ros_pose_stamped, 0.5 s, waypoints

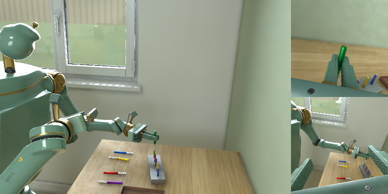R 441 -109 375, -24 96 -13, 90 27 33, 110. L 582 318 130, 99 -13 -6, -13 -99 0, 8. Camera 872 -768 695, -29 91 -31, 95 31 3
right_pose: {position: {x: 0.4412, y: -0.1094, z: 0.3748}, orientation: {x: -0.353, y: -0.662, z: -0.490, w: 0.445}}
right_gripper: {position: 0.1100}
left_pose: {position: {x: 0.5822, y: 0.3179, z: 0.1302}, orientation: {x: 0.725, y: -0.048, z: 0.685, w: 0.047}}
left_gripper: {position: 0.0084}

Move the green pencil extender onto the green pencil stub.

right_pose: {position: {x: 0.4415, y: -0.1096, z: 0.3745}, orientation: {x: -0.353, y: -0.662, z: -0.490, w: 0.445}}
left_pose: {position: {x: 0.5825, y: 0.3179, z: 0.1035}, orientation: {x: 0.726, y: -0.047, z: 0.685, w: 0.048}}
left_gripper: {position: 0.0000}
